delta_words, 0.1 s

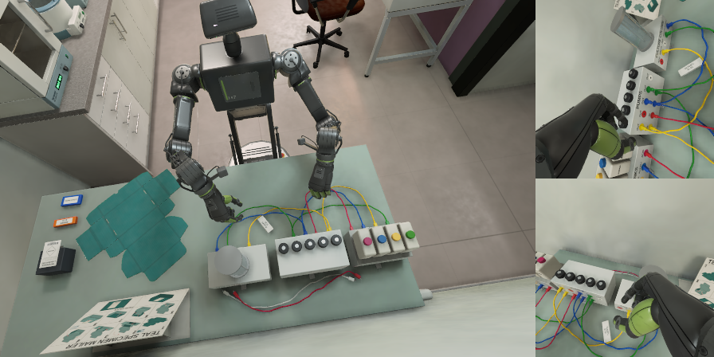R -156 813 259, 48 85 20, 9 18 -98, 14, tips 15 27 125, 15 67 125, 6 43 74, -10 41 66, -21 39 60. L 139 892 350, 31 94 -18, 53 -1 85, 14, tips 15 -26 125, 15 -68 126, 6 -43 74, -10 -40 66, -21 -39 60. Base. Camera 1175, -7 91 42, 100 7 0

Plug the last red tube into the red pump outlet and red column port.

R right 0 open 1t500499500i500500500m500500500r500500500l500500500 L right 0 close 1t500500500i500500500m500500500r500500499l500500500 B501500500
